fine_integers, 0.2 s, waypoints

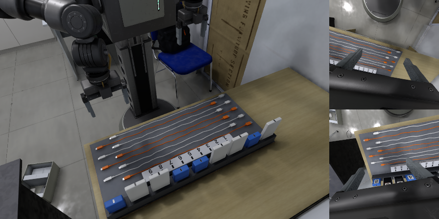R 519 -321 1040, 0 0 -100, 0 100 0, 110. L 371 108 1100, 0 0 -100, 0 100 0, 110. Base. Camera 1033 -362 1529, -61 29 -74, 48 88 -5
51914,-32110,104021,-11,-31404,0,11000,37127,10824,110022,25,-31408,9,11000,0,0,0

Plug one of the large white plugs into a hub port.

51996,-32103,103992,-15,-31409,-3,11000,37212,10799,110013,30,-31413,9,11000,1585,-4,-67
